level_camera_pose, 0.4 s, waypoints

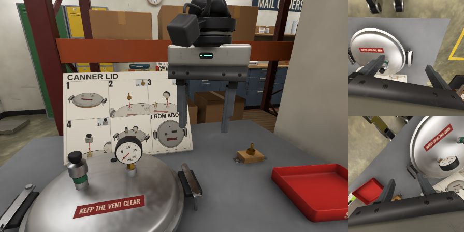R 50 112 269, 0 100 0, -96 0 27, 60. L -278 116 161, -1 98 18, -100 -1 0, 110. Base. Head -15 21. Camera 333, 0 35 94, 100 0 0
R512528317500600500404500527060 L430529290499598518400499500110 B500500500 E500500

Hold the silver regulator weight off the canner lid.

R514530317500600499439500579060 L443538307514591539406500533110
